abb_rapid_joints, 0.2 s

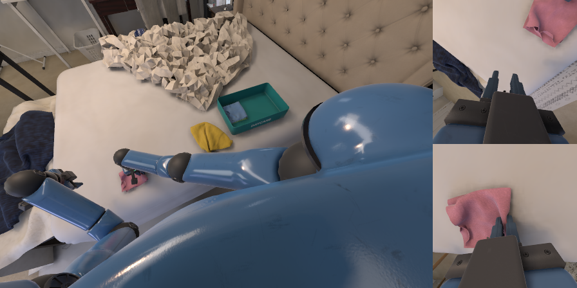R joints -47 48 28 1 -68 41, 503 240 15, 8 11 -99, 9 -99 -11, 11. L joints 30 14 114 2 -106 -99, 499 448 181, 34 15 -93, -88 -31 -37, 28. Torso joints 585. Base. Camera 87 -30 809, 42 -21 -88, -45 -89 0
T_ROB_R: MoveAbsJ [-46.7,47.6,28.4,1.4,-68.3,41.1], vmax, fine, tool0;
T_ROB_R: g_MoveTo 11.0;
T_ROB_L: MoveAbsJ [30.0,14.0,113.9,2.3,-106.0,-99.4], vmax, fine, tool0;
T_ROB_L: g_MoveTo 28.5;
Set_torso [585.4];
Set_base [0.0,0.0,0.0];

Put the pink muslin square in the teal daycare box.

T_ROB_R: MoveAbsJ [-46.8,48.7,25.7,1.4,-66.6,41.2], vmax, fine, tool0;
T_ROB_R: g_MoveTo 6.0;
T_ROB_L: MoveAbsJ [30.1,14.1,113.7,2.3,-106.0,-99.5], vmax, fine, tool0;
Set_base [-0.1,-0.1,0.0];
